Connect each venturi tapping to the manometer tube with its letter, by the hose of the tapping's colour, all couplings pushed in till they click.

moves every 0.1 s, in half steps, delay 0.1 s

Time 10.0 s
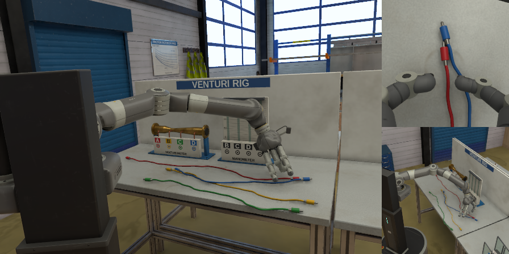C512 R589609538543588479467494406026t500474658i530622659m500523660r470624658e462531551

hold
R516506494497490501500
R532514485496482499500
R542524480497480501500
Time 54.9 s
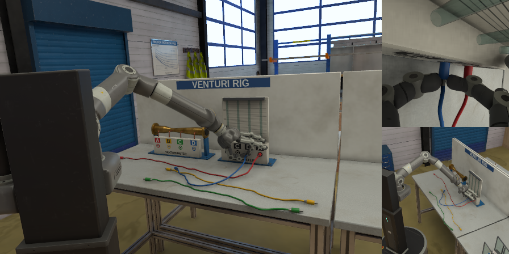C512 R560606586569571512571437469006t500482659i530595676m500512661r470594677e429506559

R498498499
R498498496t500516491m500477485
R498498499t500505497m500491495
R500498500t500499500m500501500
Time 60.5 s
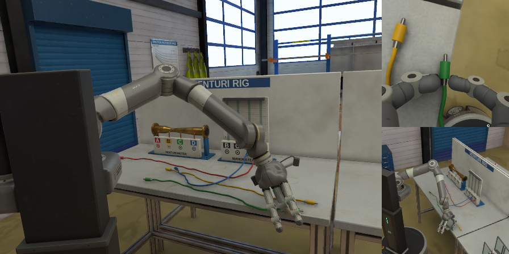C512 R572618470543588480467494406008t500481658i530625657m500513660r470624657e474510536

Rt500501499i500500501m500497498
R499504497t500507495i500496504m500486491r500497503
Rt500514491i500493506m500477483r500494505
Rt500517490i500493506m500473481r500493506
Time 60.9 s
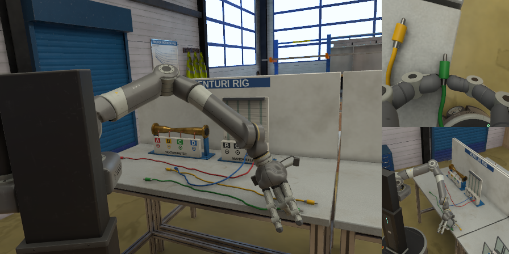C512 R572618470543588480467494406007t500482657i530622659m500512660r470622659e474510536

R498500499t500518490i500492506m500472480r500492506
R499496497i500492506r500492506
R499484502i500492506r500492506
R496464509498498499500t500516490i500492505m500476484r500492505
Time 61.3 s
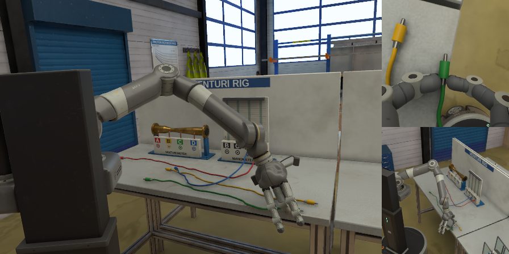C512 R572617470542588479467494406007t500481659i530613666m500511660r470613666e473509536

R491454520497492498500t500513492i500492505m500481489r500492505
R487454537491480496500t500509494i500492505m500487492r500492505
R483460551486472495500i500492505m500487493r500492505
R477466566485468494500t500510494i500492505m500486492r500492505e440470532
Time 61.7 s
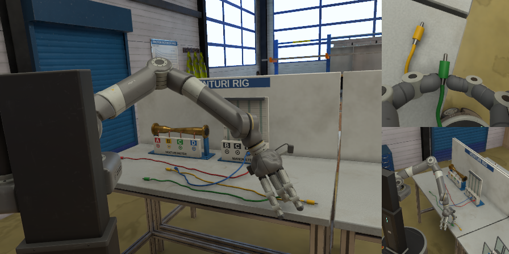C512 R570607478548586480480489403007t500481659i530604672m500511660r470604672e465501540

R475470577485468494500t500512493i500494503m500483490r500491504e433474535
R472476587483468496500t500514491m500480487
R469482592483466496500t500515490i500499500m500478485
R467486599485466494500t500517489i500498500m500475483
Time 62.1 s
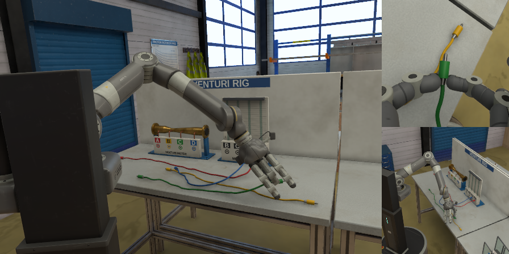C512 R564602497556581483505477403007t500481659i530598675m500511660r470595676e449495547

R468488601485468494500t500519488i500498501m500473481
R468492604485470494500i500497501
R470496605486472495500t500519487
R470498605486472495500
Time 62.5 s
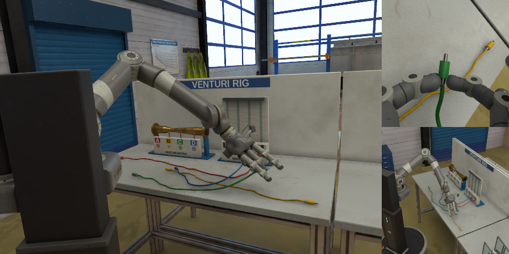C512 R557600520562577488526465410007t500482659i530595676m500511660r470595676e433494553

R470500605487470494500e437514522
R471502604487470494500e441516520
R471504604486470495500e447516517
R473504605486470495500
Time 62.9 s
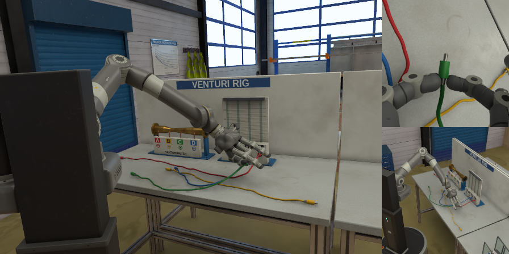C512 R551600543568573494543454422007t500482659i530594676m500511660r470595676e420497557

R474506606486468495500
R477508602485468494500
R481510600485468494500
R482512594485466494500e479520510
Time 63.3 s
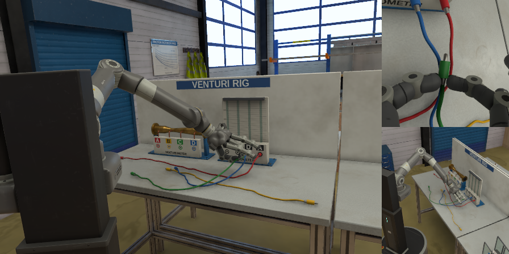C512 R545602566571571503558444441007t500482659i530594676m500511660r470595676e412502560

R487512583485466494500e484520509
R492510572489470495500
R497510561491478496500
R502510550495488497500
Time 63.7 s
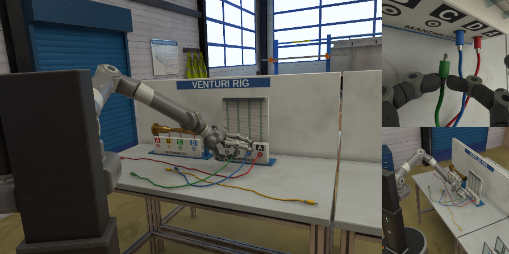C512 R544604583572569511567436461007t500482659i530594676m500511660r470595676e410506562

R506508533498494499500
R504504515t500516488i500499501m500477485r500498501
Rt500513491i500495502m500482489r500495502
Rt500510493m500487493
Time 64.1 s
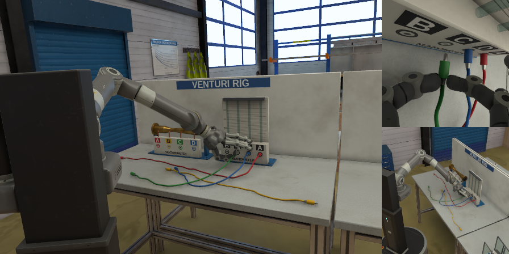C512 R544606587572568513568436464007t500482659i530593677m500511660r470593676e411508563

Ri500498501r500498501
R501500503499498502500i500502499r500501500
R503498507495496504500
R506498509492494504500i500503499r500502499e509504501
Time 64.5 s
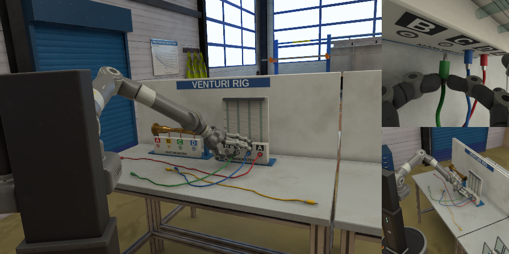C512 R545605588571570513569436466007t500482658i530592677m500512661r470592677e412508563

R508498510493496503500e508508503
R506498509496498502500
R505500511
R503500509
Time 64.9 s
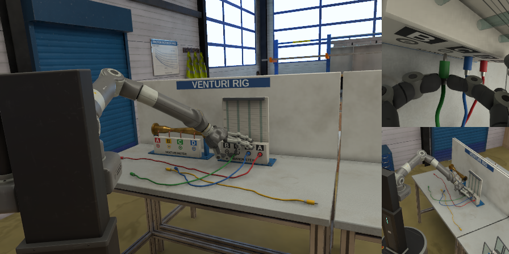C512 R546605590569571512571436470007t500482658i530594677m500512661r470593676e413510563

R504500508
R504498508
Rm500486491r500501500
R501500506t500512492i500500499m500483489
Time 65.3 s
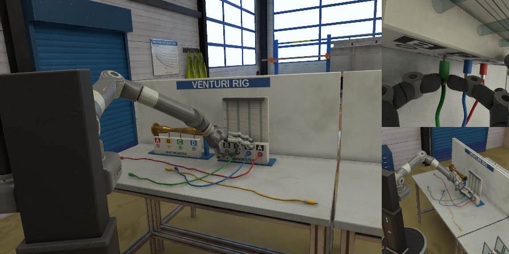C512 R547605591569571511571436470007t500482658i530594677m500512661r470593676e413512564

Rt500514491m500480487
Rt500515490m500477485
R501500506t500518488i500501500m500474482
R503500507m500473481
R503500509
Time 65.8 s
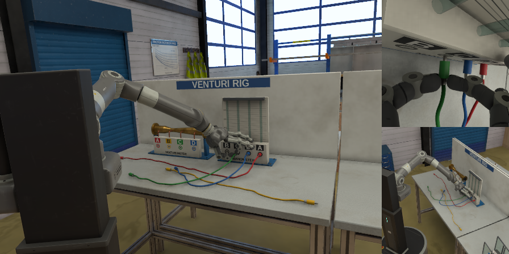C512 R547605591569571512571436470007t500482658i530595676m500512661r470594676e413512564

R505500511
R505500513
R505500513
R504498515
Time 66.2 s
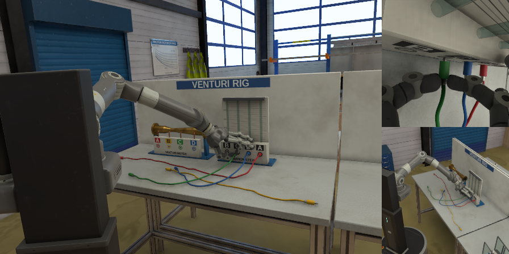C512 R547605592569571511571436470007t500482658i530595676m500512661r470594676e413513564

R505500513
R506500516
R506500516
R505500513
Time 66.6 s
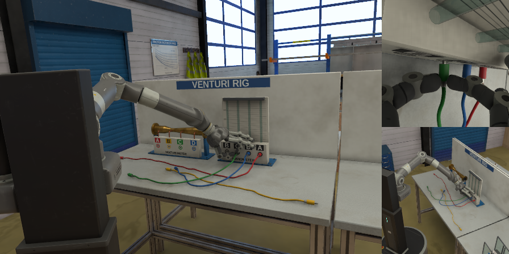C512 R548605593569571512571436470007t500482658i530595676m500512661r470594676e413515565

R505500511
R505500511
R505500511
hold
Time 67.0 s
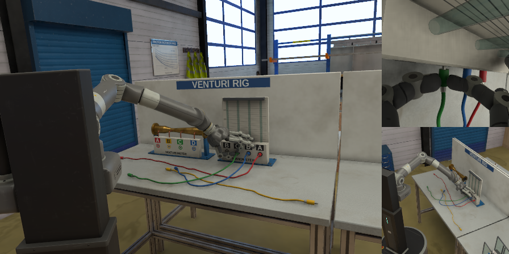C512 R549605594569571511571436469007t500482658i530595676m500512661r470594676e413516565

R503500509
hold
hold
hold
